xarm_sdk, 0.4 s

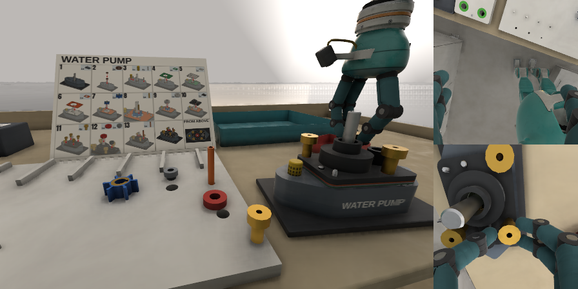R 342 -395 111, -1 0 -100, 89 -45 -1, 22, tips 0 -19 145, 12 20 146, -12 20 146. L 344 275 398, 0 0 -100, 0 -100 0, 126, tips 0 75 145, 12 -74 147, -12 -74 147. Base. Head -29 18. Camera 190 -45 188, 83 -45 -31, -48 -88 0
right.set_servo_cartesian([342.2, -395.1, 111.0, -179.4, 0.2, 63.1])
right.set_gripper_position(146)
right.move_thumb(0.0, -18.7, 145.1)
right.move_index(11.5, 19.6, 146.4)
right.move_middle(-11.5, 20.4, 145.7)
left.set_servo_cartesian([344.1, 275.3, 397.6, 180.0, 0.0, 0.1])
left.set_gripper_position(850)
left.move_thumb(0.0, 75.1, 145.4)
left.move_index(11.5, -74.1, 146.5)
left.move_middle(-11.5, -74.1, 146.5)
base.move(0.0, 0.0, 0.0)
head.move(-28.6, 18.3)

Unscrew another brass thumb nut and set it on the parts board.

right.set_servo_cartesian([341.5, -394.8, 111.0, -179.8, 0.6, 44.3])
right.set_gripper_position(140)
right.move_thumb(0.0, -18.1, 144.8)
right.move_index(11.5, 18.5, 146.1)
right.move_middle(-11.5, 18.9, 145.8)
left.set_servo_cartesian([343.7, 275.4, 397.7, 180.0, 0.0, 0.1])
base.move(0.1, 0.0, 0.0)
head.move(-28.4, 18.2)
